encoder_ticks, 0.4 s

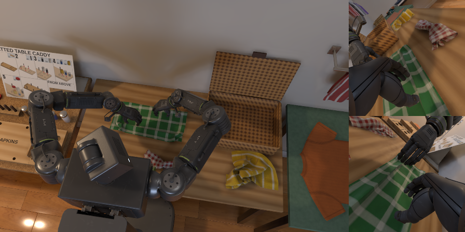R joints 89 31 -125 79 -38 37 104, 516 -93 73, -4 0 -100, 0 100 0, 42, tips 13 12 105, 17 67 105, 3 66 105, -10 68 102, -23 69 91. L joints 81 36 -113 98 109 -34 -45, 446 52 73, -4 0 -100, 0 100 0, 42, tips 13 -12 105, 17 -67 105, 3 -67 105, -11 -68 102, -23 -69 92. Torso joints 756. Base. Camera -160 -248 1420, 45 6 -89, 14 -99 1
3059,2396,630,2948,1621,2470,3235,42,13,12,105,17,67,105,3,66,105,-10,68,102,-23,69,91,2975,2462,764,3157,3283,1665,1533,42,13,-12,105,17,-67,105,3,-67,105,-11,-68,102,-23,-69,92,756,0,0,2048

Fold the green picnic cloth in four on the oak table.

3004,2284,662,2807,1635,2477,3224,42,13,12,105,17,67,105,3,66,105,-10,68,102,-23,69,91,2970,2367,728,3133,3215,1735,1634,42,13,-13,105,17,-66,105,4,-66,105,-11,-68,102,-23,-69,92,755,0,0,2048
